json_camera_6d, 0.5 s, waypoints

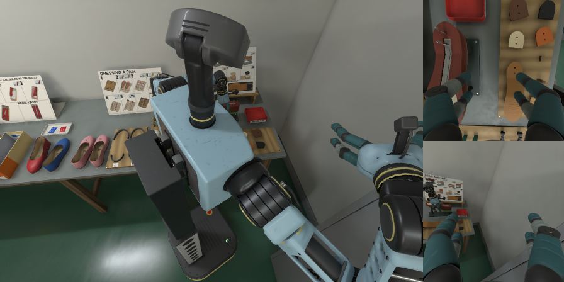R 332 -12 391, 39 -50 77, 90 1 -44, 112, tips 19 -66 131, 19 66 131, -19 66 131, -19 -66 131. L 82 -194 1173, 17 58 79, 12 79 -60, 74, tips 19 45 131, 19 -45 131, -19 -46 131, -19 45 131. Base. Camera 975, 0 -62 -78
{"right": {"position": [0.332, -0.012, 0.391], "rotation": [-0.212, -0.865, -0.454, 0.896, 0.013, -0.443], "gripper": 0.112, "thumb": [0.019, -0.066, 0.131], "index": [0.019, 0.066, 0.131], "middle": [-0.019, 0.066, 0.131], "ring": [-0.019, -0.066, 0.131]}, "left": {"position": [0.082, -0.194, 1.173], "rotation": [0.978, -0.201, -0.061, 0.125, 0.787, -0.605], "gripper": 0.074, "thumb": [0.019, 0.045, 0.131], "index": [0.019, -0.045, 0.131], "middle": [-0.019, -0.046, 0.131], "ring": [-0.019, 0.045, 0.131]}, "base": [0.000, 0.000, 0.000]}

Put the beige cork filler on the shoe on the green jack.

{"right": {"position": [0.331, -0.011, 0.390], "rotation": [-0.213, -0.866, -0.453, 0.895, 0.013, -0.445], "gripper": 0.112, "thumb": [0.019, -0.066, 0.131], "index": [0.019, 0.066, 0.131], "middle": [-0.019, 0.066, 0.131], "ring": [-0.019, -0.066, 0.131]}, "left": {"position": [0.046, -0.113, 1.139], "rotation": [0.837, -0.415, -0.357, 0.123, 0.778, -0.616], "gripper": 0.074, "thumb": [0.019, 0.044, 0.131], "index": [0.019, -0.045, 0.132], "middle": [-0.019, -0.045, 0.131], "ring": [-0.019, 0.046, 0.131]}, "base": [0.000, 0.000, 0.000]}
